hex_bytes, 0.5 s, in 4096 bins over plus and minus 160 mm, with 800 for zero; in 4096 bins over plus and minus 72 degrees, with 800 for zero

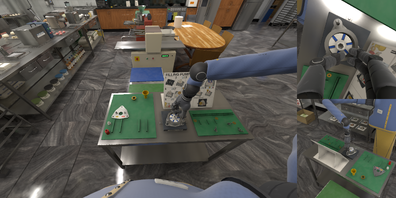R 208 636 451, -8 99 9, -35 -11 93, 7, tips 0 -15 176, 15 16 178, -15 13 177. Base. Camera 722, 0 73 68, 100 0 0

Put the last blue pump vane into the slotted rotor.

80E819783800800800B198006DF7FE8008D28088008EA804800800800
